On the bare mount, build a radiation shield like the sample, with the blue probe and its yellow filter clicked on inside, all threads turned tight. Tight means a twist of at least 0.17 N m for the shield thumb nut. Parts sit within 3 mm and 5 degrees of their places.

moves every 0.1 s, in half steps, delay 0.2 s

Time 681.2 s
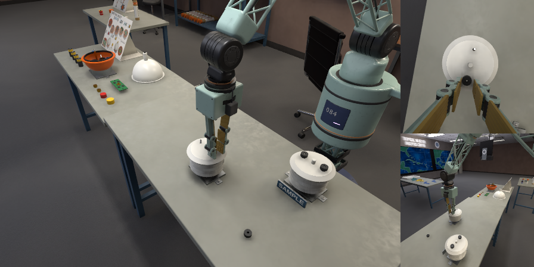C538 R510645418499600500575501566029e583478464

R500500474
R530500456
R536500462
R526500490
R498500526
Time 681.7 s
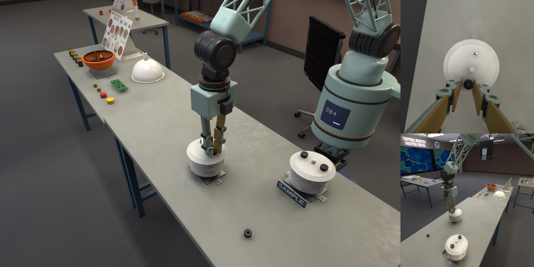C538 R512645415500600501575499566028e583479462

R472498546
R464500536
R474500512
R502500478
R530500456
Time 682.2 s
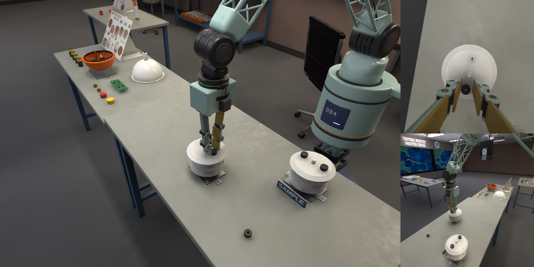C538 R507645420500600499576500565028e581479466

R536500462
R524500488
R496500522
R470500542
R462500536
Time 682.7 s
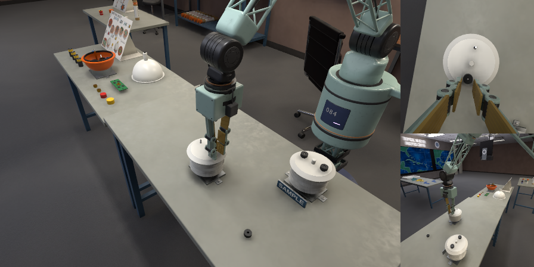C538 R512645416499600500575500566029e584478463

R474500512
R506500476
R532502456
R536500464
R524500488
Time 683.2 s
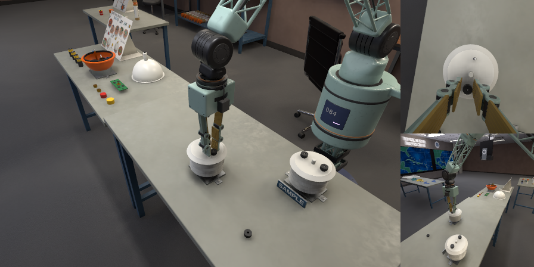C538 R510645417501600500576500566028e582479463

R496500522
R470500542
R472502528
R496502498
R510502482
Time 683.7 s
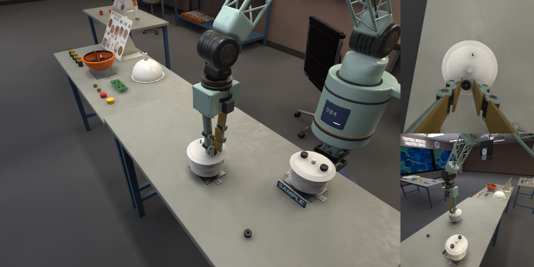C538 R509645420500600499576500566028e582479465

hold
hold
hold
hold
hold
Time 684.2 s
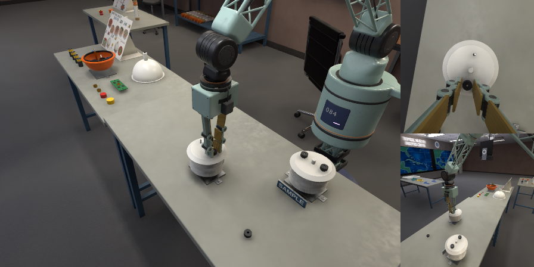C538 R510645418500600500576500565028e582479464

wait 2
R500482500500498500500
R500466496500494500512
R506462484500480500500
R512476470500468500500
R516488458502462500500
R520492452502460500500
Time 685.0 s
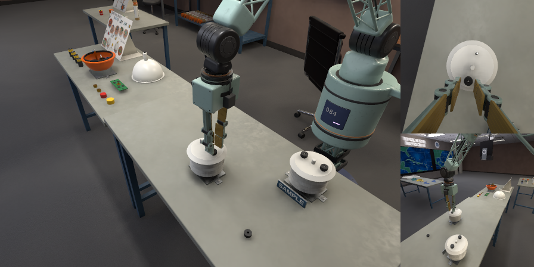C538 R511639415500600499566500575040e585476464

R520498448500460500500
R522500448500460500500
R522498446498460500500
R522500446498460498500
R522500446500460498500
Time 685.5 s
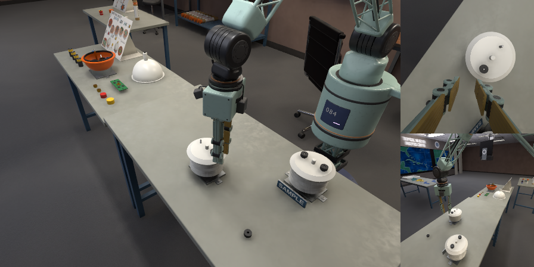C538 R517637400500600500532500595040e589478456

R522500446500460500500
R522498444498460500500
R524500446498460500500
R522502444498462500500
R522502444498462500500
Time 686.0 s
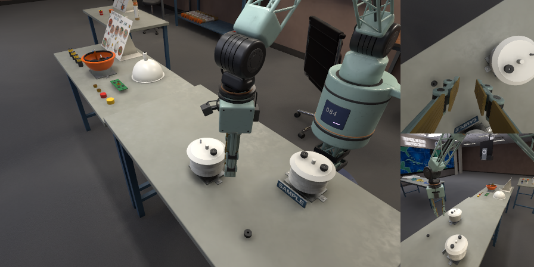C538 R522637387500600501499499600040e592480448

R520500446498460500500
R520502448498460500500
R520506450498460500500
R520512456498462500500
R518516458500460500500
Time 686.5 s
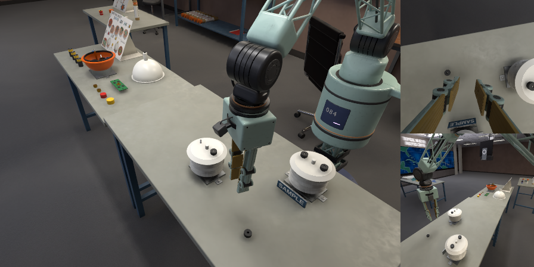C538 R527638373500600500463499593040e595484440

R516518462500460500500
R514524466498460500500
R510526470498462500500
R508530474498462500500
R510536476498460500500
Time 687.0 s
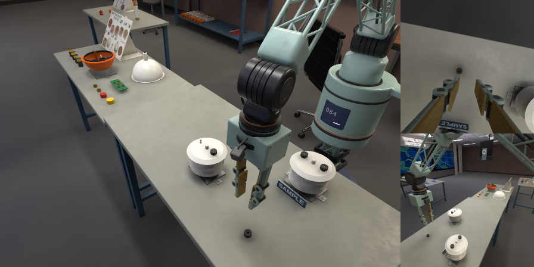C538 R531644363500600501430499572040e596489433

R510538482498460500500
R508540484498460500500
R504544486500462500500
R504546488500462500500
R504548492498462500500
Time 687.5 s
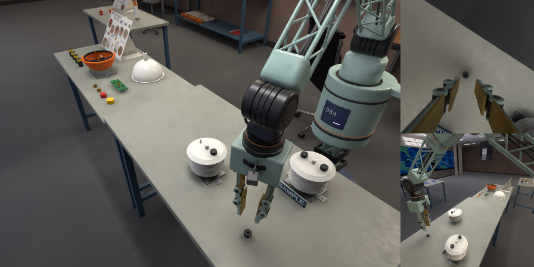C538 R533653359500600501411500545040e595496428

R502548496498464500500
R500538498498472500500
R500530500498480500500
hold
R500504500
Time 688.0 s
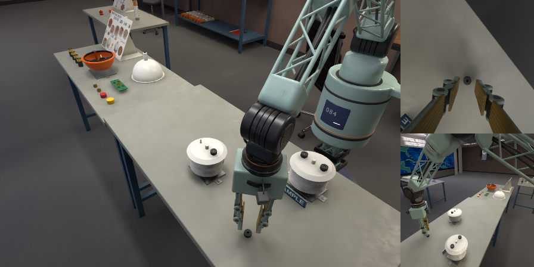C538 R534665357500600500401500517040e592503424

R500498500500500500500
R500500500
hold
R500502500
R500518500
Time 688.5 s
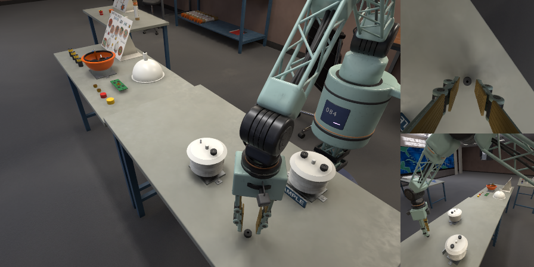C538 R534665357500600500401500517040e592503424

R500536500
R500544500
R500538500500500502500
R500522500
hold
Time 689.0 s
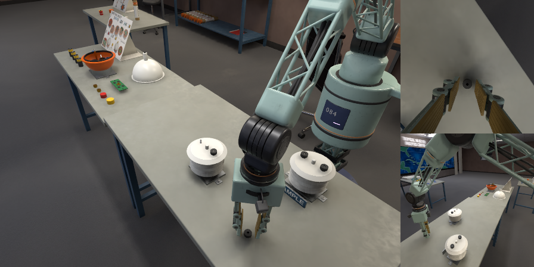C538 R534673357500600500401500517040e590508422

hold
R500500500500500500477
hold
hold
hold
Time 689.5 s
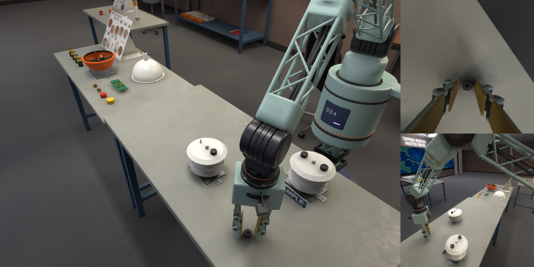C538 R534674357500600500401500517026e590508422

hold
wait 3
R500482500500498500500
R500460500500494500500
R500426502500482500500
R498408504500470498500
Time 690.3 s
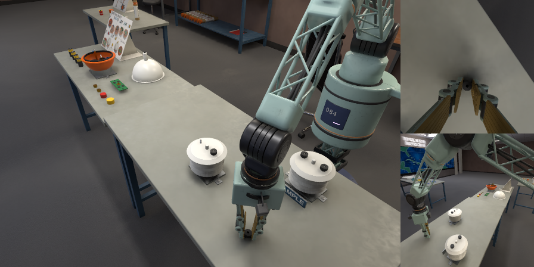C538 R534670357500600500401500515023e591505423

R494402512502464498500
R492408518502462498500
R488418526502462498500
R484426534502462500500
R478442546502462500500
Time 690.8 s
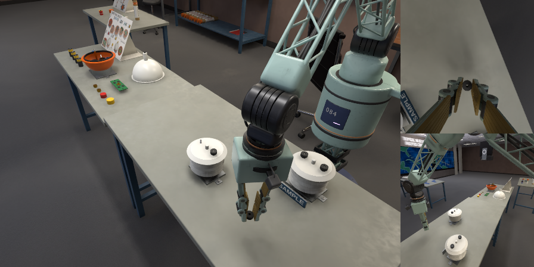C538 R532646361499600500401499484023e596491432

R474452558502460498500
R464468572502460498500
R460480584502462498500
R456494594502462500500
R454496598502462500500
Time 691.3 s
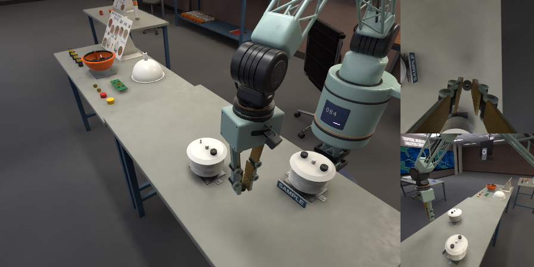C538 R526636375500600500412500453023e594482444

R452498600502462500500
R452500602502462500500
R452500602502462500500
R452500602502462502500
R452502600502462502500
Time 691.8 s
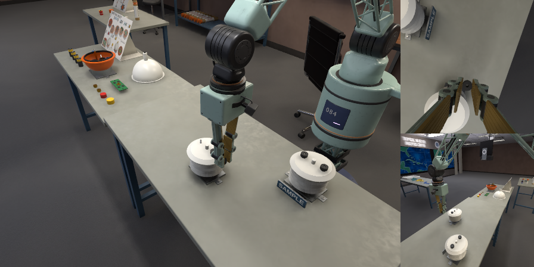C538 R513635404501600499436499423023e587477459

R454504598504462502500
R456506594504462500500
R462510584502464500500
R472516560502472502500
R484518534502480502500
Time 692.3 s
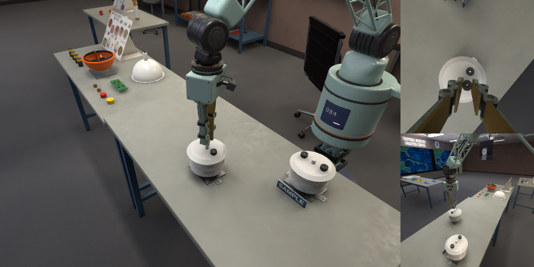C538 R502636426501600499463499407023e580476472

R494512512
hold
hold
hold
R500510500
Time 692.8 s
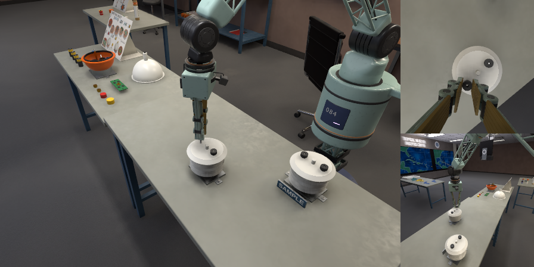C538 R499639433500600500474500403023e579477474

R500518500
R500520500
R500516500
R500512500
R500514500
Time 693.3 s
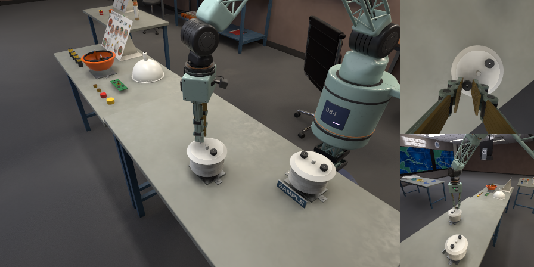C538 R499642433500600500474500403023e577479473

R500510500
R500508500
hold
hold
R500502500500534500500
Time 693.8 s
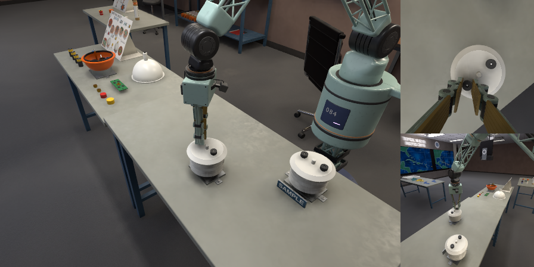C538 R499644433500600500474500403023e576480473

R500502500500568500500
R500502500500584500500
R500502500500584500500
R500502500500584500510
R500502500500558500505
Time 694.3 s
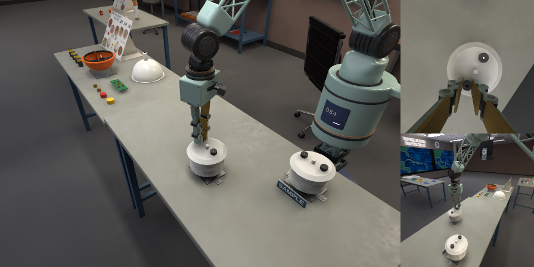C538 R499644433500600500428500430023e576479473

hold
hold
R500500498
R502500486
R504500472
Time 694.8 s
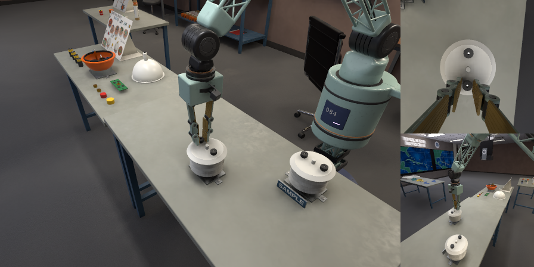C538 R499645433500600500413500451028e576480473

R512500480
R516500498
R502500526
R480500548
R472500542
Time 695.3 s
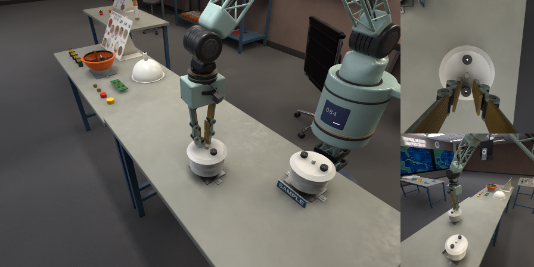C538 R501645431499600500413499450029e578479472

R476500514
R496500476
R518500450
R528500456
R524500486
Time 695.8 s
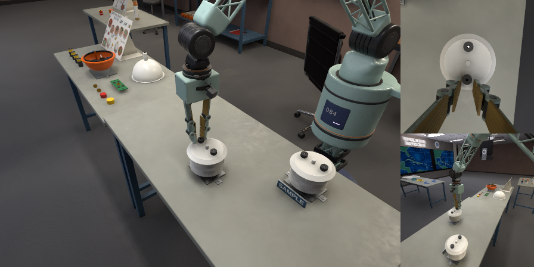C538 R499645432501600500413501450029e576481472

R504498526
R480498550
R470500544
R474500514
R496498474
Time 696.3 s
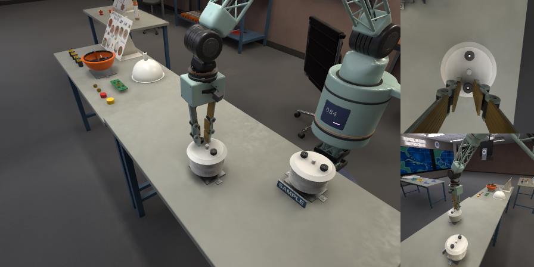C538 R498645436499600499413499450028e576479475

R520500450
R528498456
R524498486
R504498524
R480500550
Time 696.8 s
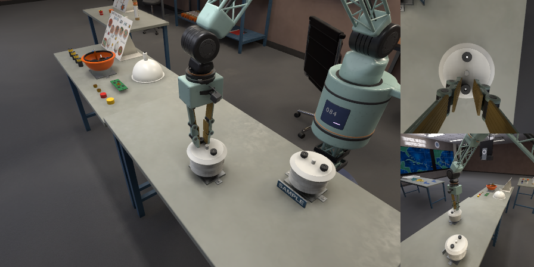C538 R501645430500600500413500450028e578479471

R470500544
R476500514
R496502474
R520502450
R528500456
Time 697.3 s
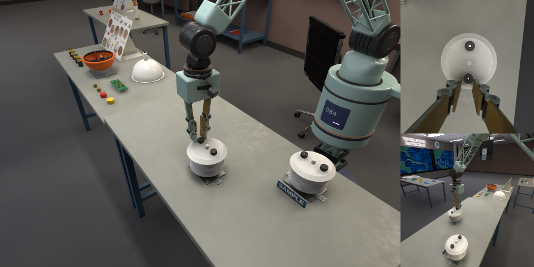C538 R497645435501600499413500450029e575480474

R524500486
R504500526
R480500550
R472500542
R476500514
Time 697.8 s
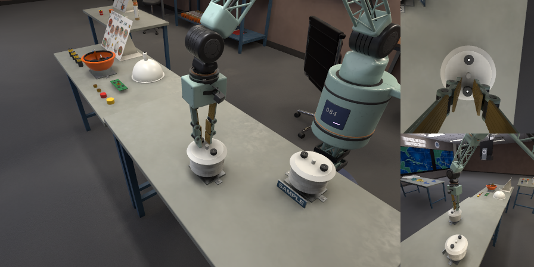C538 R499645434499600500413499450029e577479473

R496500474
R518500450
R528500456
R524500486
R504500526
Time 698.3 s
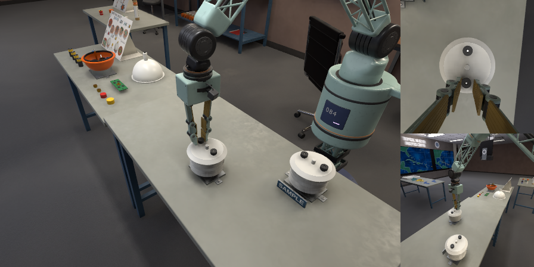C538 R500645431501600500413501450029e577480471

R480500550
R470500542
R476500514
R496500474
R520500450
